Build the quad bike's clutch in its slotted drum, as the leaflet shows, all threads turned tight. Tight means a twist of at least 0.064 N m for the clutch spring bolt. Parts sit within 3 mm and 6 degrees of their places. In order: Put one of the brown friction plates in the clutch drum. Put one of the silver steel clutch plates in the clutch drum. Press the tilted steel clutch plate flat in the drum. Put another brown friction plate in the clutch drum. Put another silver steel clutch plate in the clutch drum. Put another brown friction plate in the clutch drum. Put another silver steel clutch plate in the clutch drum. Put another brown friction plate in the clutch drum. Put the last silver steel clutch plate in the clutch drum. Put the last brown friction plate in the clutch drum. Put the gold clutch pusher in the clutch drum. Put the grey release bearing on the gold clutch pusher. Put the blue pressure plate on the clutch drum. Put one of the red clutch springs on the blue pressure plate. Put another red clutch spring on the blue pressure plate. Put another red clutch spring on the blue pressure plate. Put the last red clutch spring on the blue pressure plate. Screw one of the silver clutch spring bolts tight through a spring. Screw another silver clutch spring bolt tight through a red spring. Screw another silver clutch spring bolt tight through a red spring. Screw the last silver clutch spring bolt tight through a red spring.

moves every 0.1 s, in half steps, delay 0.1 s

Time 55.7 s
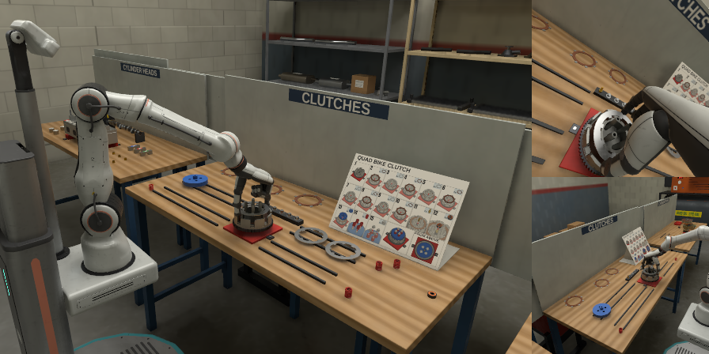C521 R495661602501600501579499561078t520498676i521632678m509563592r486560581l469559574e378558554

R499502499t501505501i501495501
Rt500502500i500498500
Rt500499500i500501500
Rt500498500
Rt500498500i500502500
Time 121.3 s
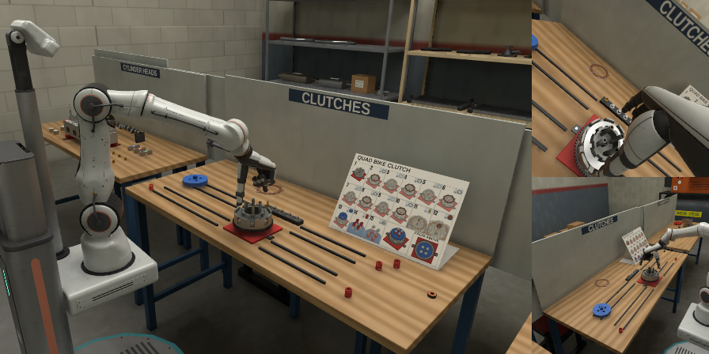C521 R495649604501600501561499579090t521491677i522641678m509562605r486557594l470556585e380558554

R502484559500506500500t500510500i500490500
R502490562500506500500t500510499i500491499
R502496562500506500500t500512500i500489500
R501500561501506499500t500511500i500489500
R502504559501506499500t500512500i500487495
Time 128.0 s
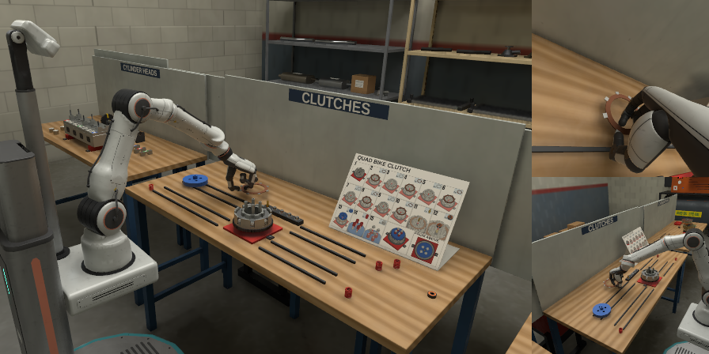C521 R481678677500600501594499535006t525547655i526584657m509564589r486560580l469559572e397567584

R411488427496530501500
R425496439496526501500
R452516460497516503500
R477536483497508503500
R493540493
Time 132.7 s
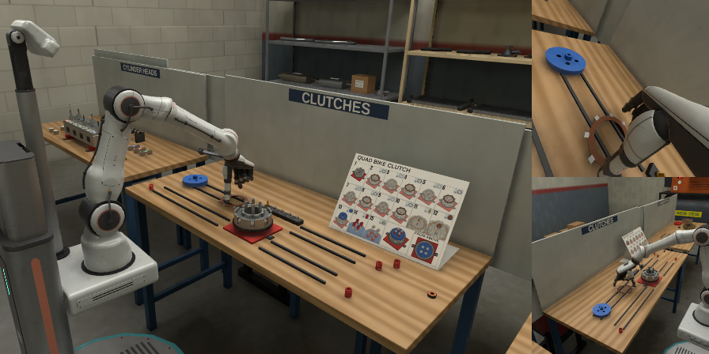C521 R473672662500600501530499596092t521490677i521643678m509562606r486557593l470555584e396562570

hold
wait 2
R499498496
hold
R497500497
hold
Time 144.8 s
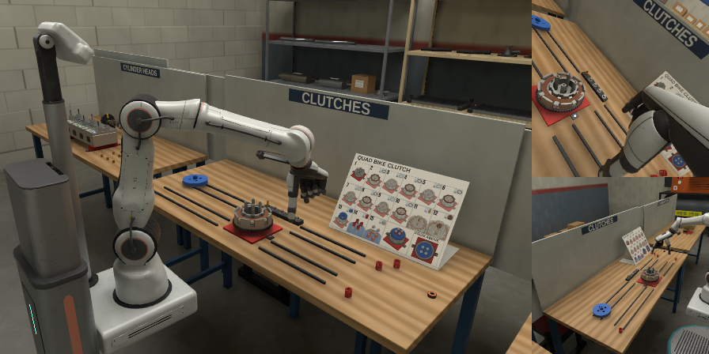C521 R536643560501600501539499592090t521491676i521642678m509562605r486557594l470555585e427559513

B502461500
B502471500
B501481500
hold
hold
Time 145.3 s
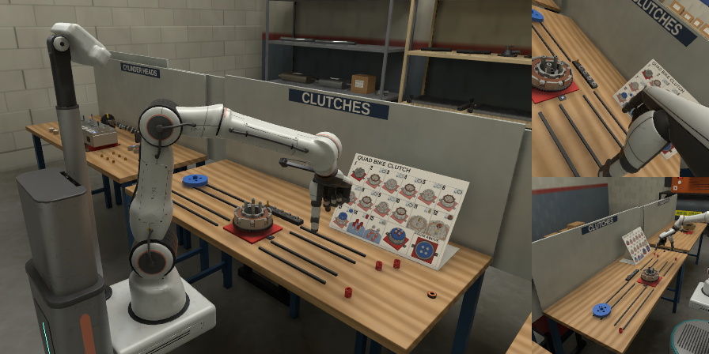C521 R550643546500600501539499592090t521491676i521642678m509562605r486557594l470555585e441559499

hold
hold
hold
hold
hold
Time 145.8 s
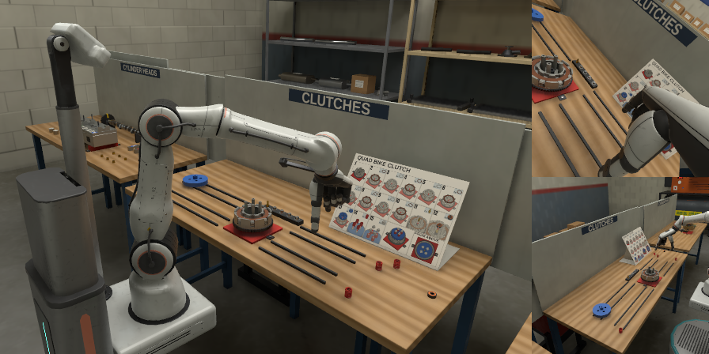C521 R550642546501600501539499592090t521491676i521642678m509562605r486557594l470555585e441559499

R499488501
R497480506t500505500i500497500
R491484517500502500500t500510500i500491500
R487494530500504500500t500513500i500488500
R481500541501504499500t500513500i500489499
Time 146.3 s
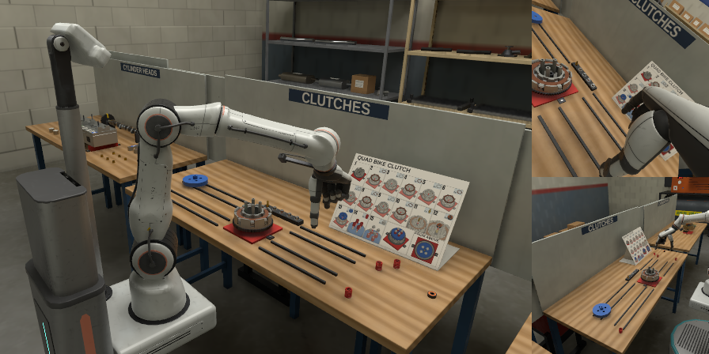C521 R549640548500600501540499592083t521496676i521638678m509562605r486557594l470555585e440559499

R478500547501506499500t500514500i500489500
R477502551501506499500t500514500i500488500
R477502554501506499500t500512500i500487500
R477502554501506499500t500510496i500488495
R477502551501506499500t500509490i500488487
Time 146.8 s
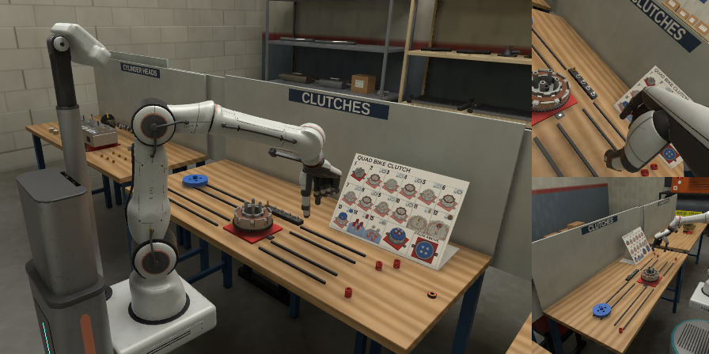C521 R544640561501600502545498589052t521517676i521618678m509562605r486557594l470555585e436558499

R476502552503506500500t501510483i502488479
R477502554504506499500t501506487i503490484
R477502554503506497500t501503491i503490492
R476500552501506499500t501507494i501490499
R476500552503506500500t502512495i501488500
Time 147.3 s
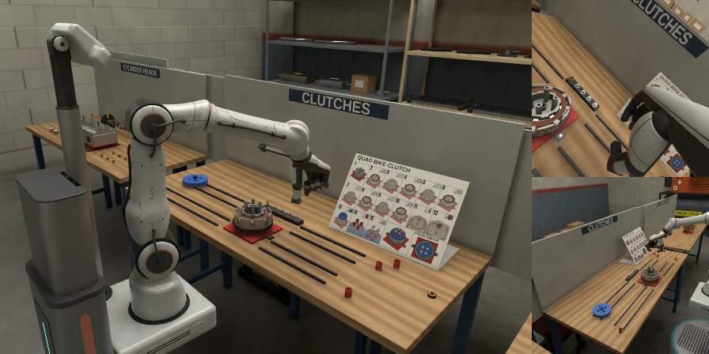C521 R537641578502600502550497586028t523530659i524597657m509562605r486557594l470555585e433558499

R477502554503506500500i500495500
R478504552501506499500t501507499i501495500
R478502552503506497500t500505500
R477502554503506497500t499497500i500498499
R477506554503506497500t500500499i500495498m500500498r500500498l500501498
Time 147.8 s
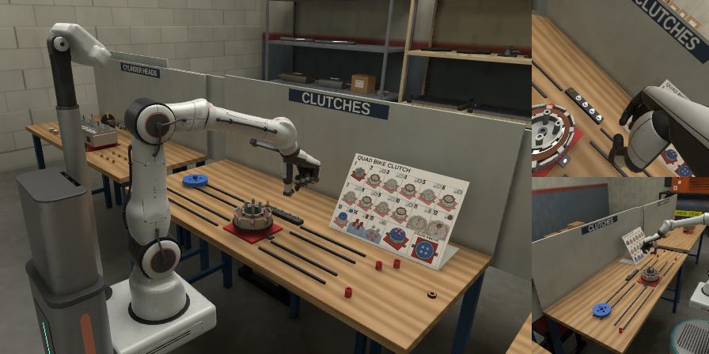C521 R531642593503600503556496583010t524543655i525587657m509561605r486557594l470555585e434558500

R478510552503506500500t500502500i500499500m500500501r499500500l500501500
R478512549503506500500t501502500r500500501
R478514549501506499500t501505499i501497499m500501500r500500499l500500499
R477516551503506497500t500502500i500501500m500501500r500500501l500499500
R478520549503506497500t500503499i500498499r500500499
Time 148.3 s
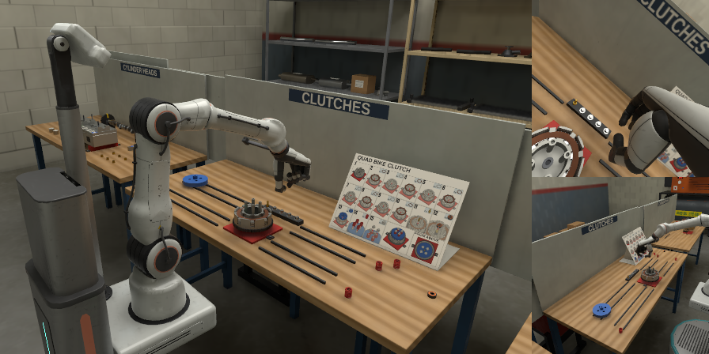C521 R525646608504600504560494580007t525545654i526585656m509562605r486557593l469556584e436558504

R478524547501506499500t500501501i499502501m500500501r500500501
R478526547503504500500l501500501
R480528545503504500500
R483530542501506499500
R483532542501506499500
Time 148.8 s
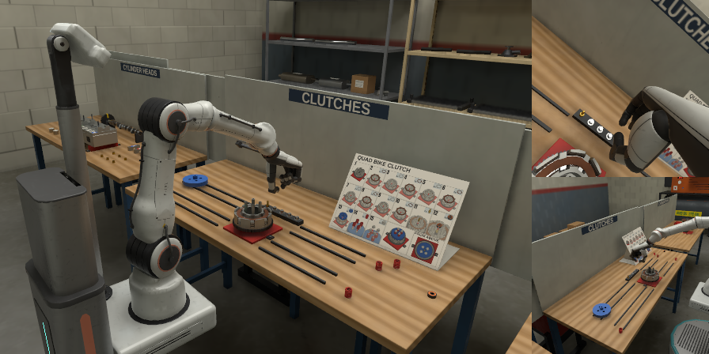C521 R520653621504600505564493576006t525547655i525586657m509562605r486557594l470555585e440559510

R483534539501504499500
R483536539503504497500
R483536537504504499500
R483536537503504500500
R486534534501504499500
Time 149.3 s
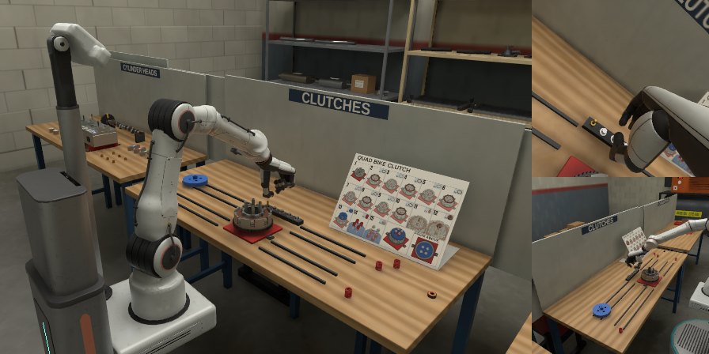C521 R515663633505600506568492573006t525547655i525586657m509562605r486557594l470555585e443562519

R487532530501504499500
R490524524
R493518518501502499500
R493514513
R494510508501502499500
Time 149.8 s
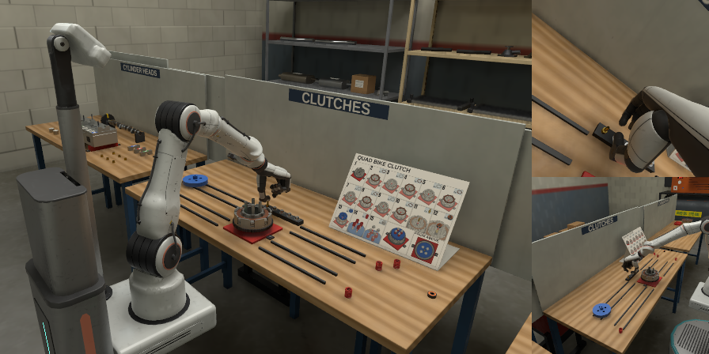C521 R512671641506600506570491571006t525547655i525586657m509562605r486557594l470555585e445564527

R496504504
hold
R500498497
hold
hold
hold
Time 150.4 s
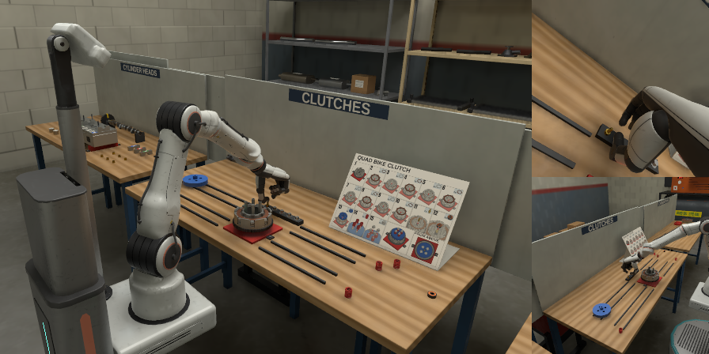C521 R511673642507600506570491571006t525547655i525586657m509562605r486557594l470555585e446565528

R500496497
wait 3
R491508506
R483518514
R486524511
R494522503
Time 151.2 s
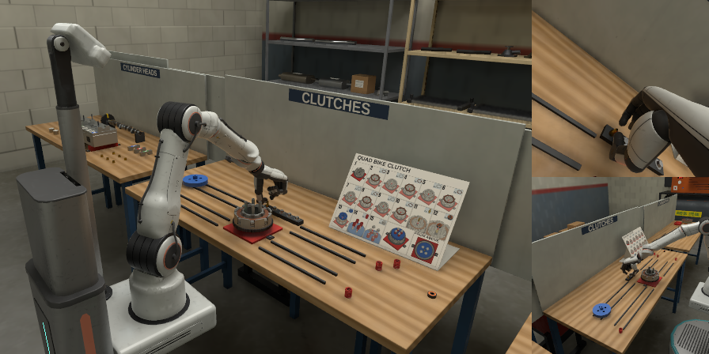C521 R509675644507600506570491571006t525547655i525586657m509562605r486557594l470555585e446566530

R499512499
Rt500503500i501497500
R500498497t500505500i501495500
Ri501495500
Rt499504500i500495500
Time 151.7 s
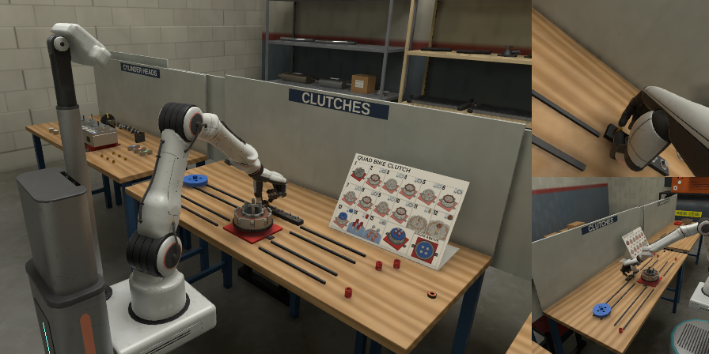C521 R509678644507600506570491571001t525550655i526583657m509562605r486557594l470555585e446566532

Ri500495500
Rt500503500i500495500
Rt500499499i500499499
Rt501501498i501498498m500500499r500500499l500500499
Rt501503498i501497497m500499495r500500496l501500496
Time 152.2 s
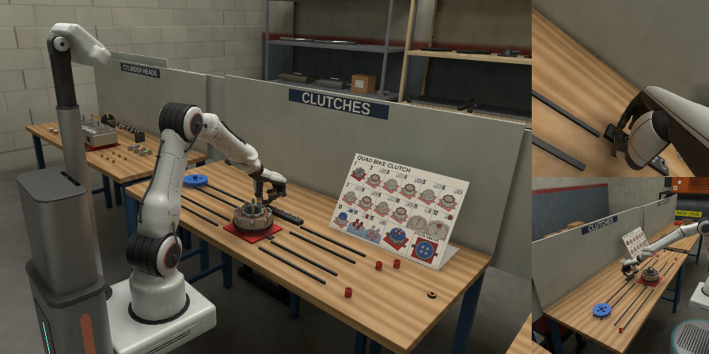C521 R509678644507600506570491571000t524552655i526579658m509562605r486557594l470555585e446566532

hold
Ri500497499m500500495r500500496l501501496
Rm500500495r500500496l501501496
Rr500500496
R500496497t500503499m500500496r500501496l500501497
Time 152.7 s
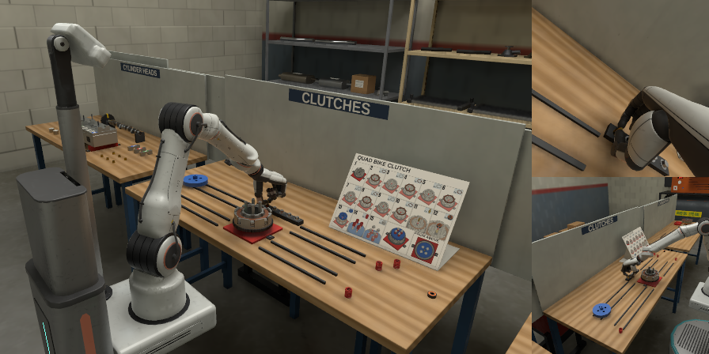C521 R509678644507600506570491571000t525553654i526578656m509561599r486557588l470556579e446566532

R500484497m500500496r500501496l500501497
R500468497
R500450497m500501497r499501497l500501498
R497438494
R492424474499500501500
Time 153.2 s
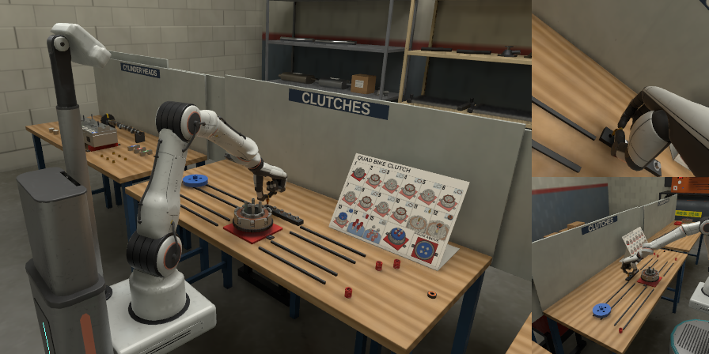C521 R509670644507600506570491571000t524553654i526578656m509562592r486558583l470558575e445565529

R485412450i501496499m500501499r500502499
R478420423
R472432406
R470438398
R467444395
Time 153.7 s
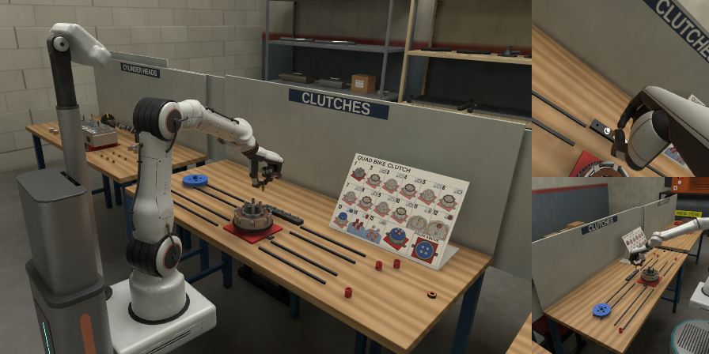C521 R504650627507600507570490571000t524553654i527578657m509563591r486560582l469558574e436559510

R465470394
R468500399
R478522423497500503500
R488532453
R494524477
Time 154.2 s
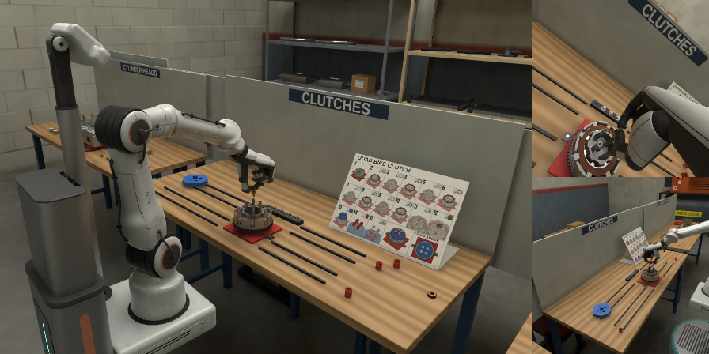C521 R496647603507599507570490571000t524553654i527578657m509563591r486560582l469558574e423559485

hold
hold
hold
hold
hold
R501500499
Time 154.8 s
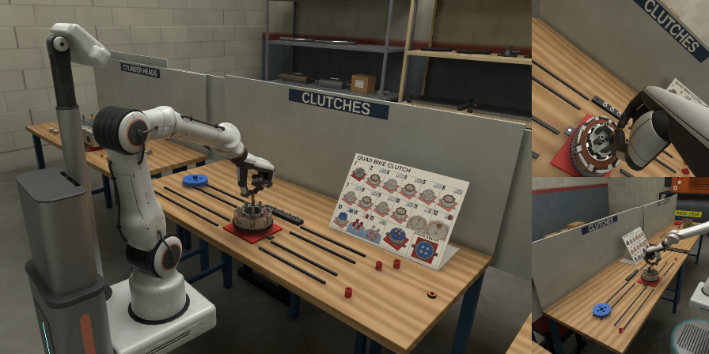C521 R495649601506600506570491571000t524553654i527578657m509563591r486560582l469558574e422560484

hold
hold
R500500500
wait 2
R500524503
R499550507
R499560504
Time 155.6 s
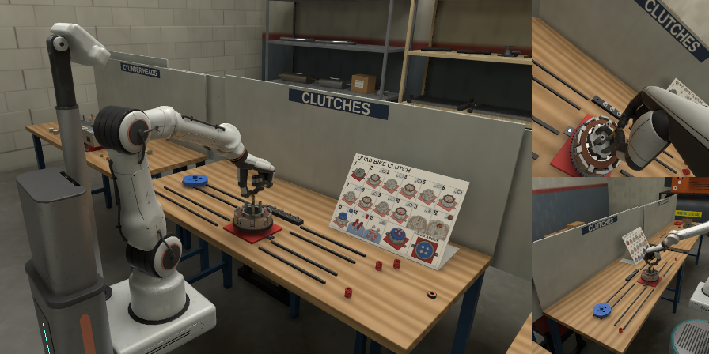C521 R495651602506600506570491571000t524553654i527578657m509563591r486560582l469558574e423559485

R499548499
R500534497
R500522497
hold
R500504497
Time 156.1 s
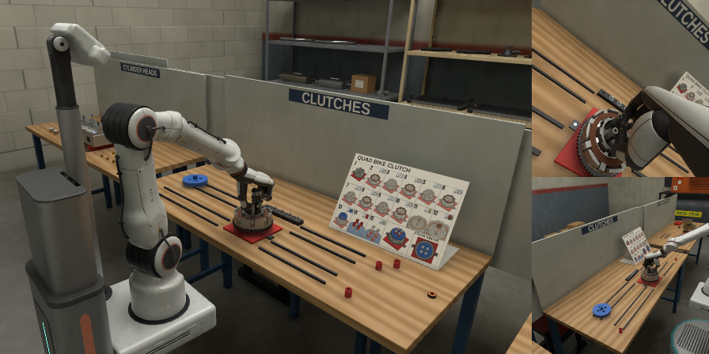C521 R495663602506600506570491571000t524553654i527578657m509563591r486560582l469558574e425559490

hold
hold
R501500499t501504498i500496497m500500501
R501502499t502508497i501493495
Rt502510496i502490494m500501500l500501499
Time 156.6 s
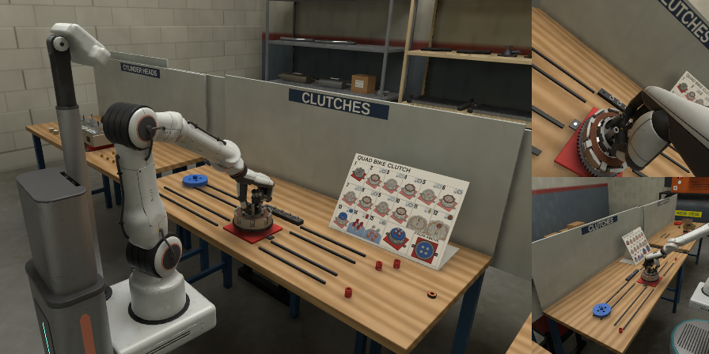C521 R495664602506600506570492571000t524553654i526578657m509563591r486560582l469558574e426559490

Rt501507497i501493496m500500499r500501499
Rt500502499i500498499r500500499l501500500
Rt500499500i500501500m500499500r500499500l500499501
Rt500498500i500502500r500500501
Rt500497500i500502500
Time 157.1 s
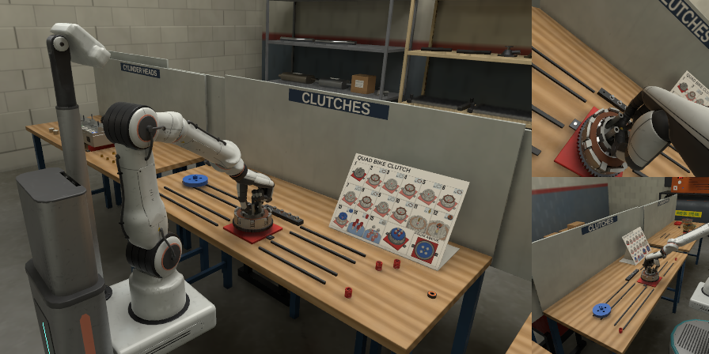C521 R495664602506600506570492571000t524553654i526578656m509563591r486560581l469558574e426559490

Rt500497500i500502500
Rt500494500i499507500m500500503r500499501l501499501
Rt500496500m500499508r499500504l500500504
Rt500498500m500499510r499501505l500500505
Rm499500509r500500506l500500505
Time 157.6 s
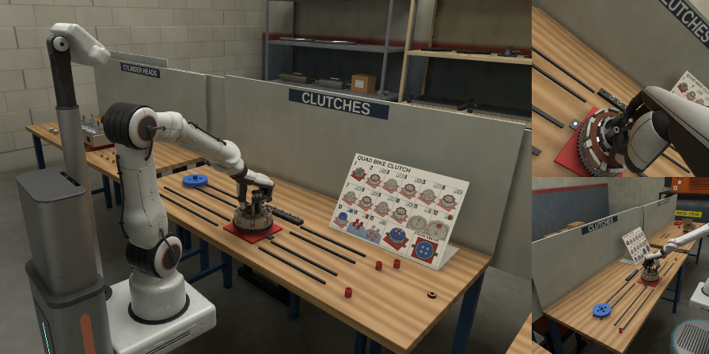C521 R495664602506600506570492571006t524547654i525585656m509562594r486559583l469557576e426559490

Rm500500503r500500504
Rt500500501m500500503r500499503l501500502
Rm500500504r500500503l501500502
Rr500499502
Rr500499502l501499502
R500496500m499501502
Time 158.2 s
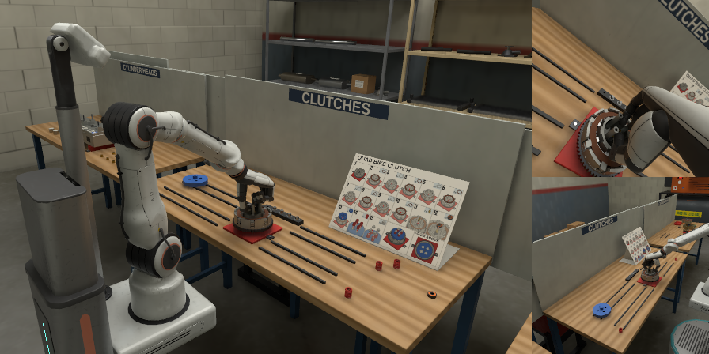C521 R495664602506600506570491571006t524546655i525587657m509561604r486559591l469557582e426559490

R500472500r500499501
R501442499m500501501r500499501l501499501
R513412490r500499501
R528404478499502501500t500497500i499503500r500499501
R558436457497504503500t500492500i499507500m500500499
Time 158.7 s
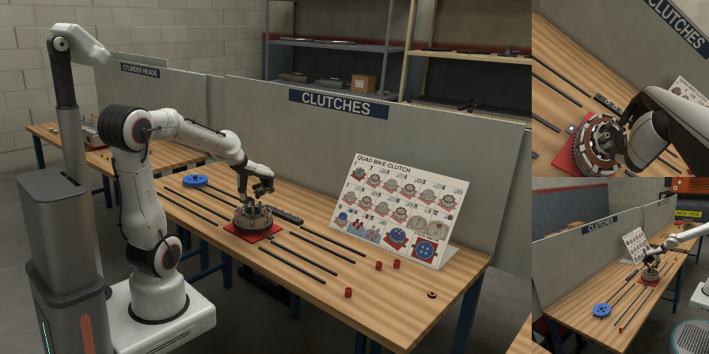C521 R496652602506600506570491571007t524546655i525587657m509562606r486558593l470556584e423559486

R585482435496504504500
R601514426496506504500
R601524426497506503500
R598528426497506503500
R600530424496506501500
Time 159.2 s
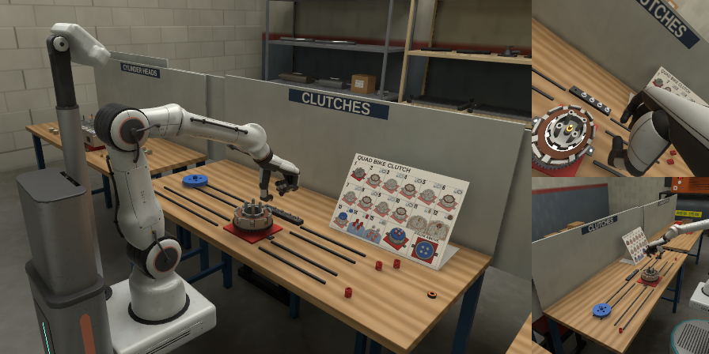C521 R518647585503600504573495568018t524539655i524594657m509562605r486557594l470555584e421559490

R602530424496506501500
R601530426496506501500
R598528426496508501500
R600528424496508501500
R599530424496506501500
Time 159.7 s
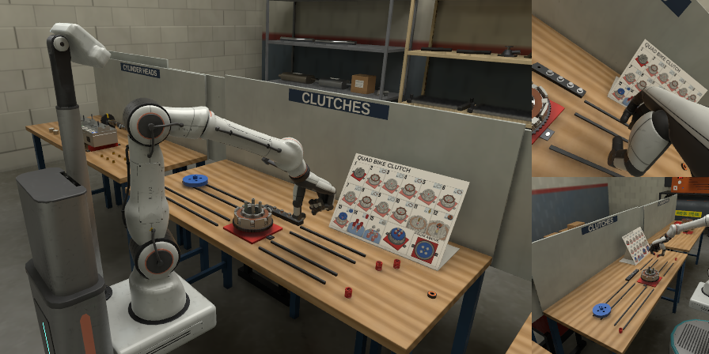C521 R545655565499600501577500564018t524538655i524594657m509562605r486557594l470555584e434558499

R598530426496506501500
R598528426497506500500
R599528424497506500500
R598530426496506501500
R599530427496506501500
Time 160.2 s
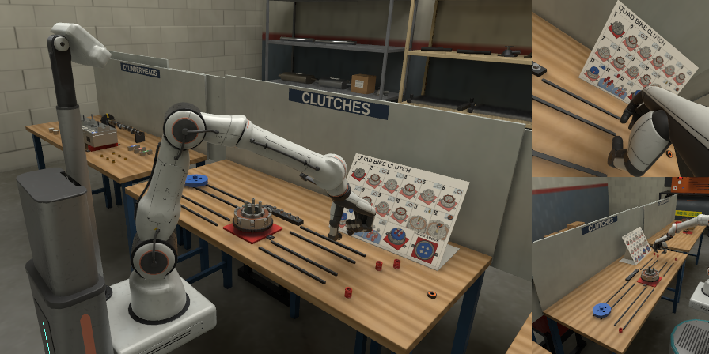C521 R572663545496600499580504560018t524538655i524594657m509562605r486557594l470555584e456562503

R599528427496506501500
R599528424496508501500
R597528427497508500500
R597528427497506500500
R598528426496506501500
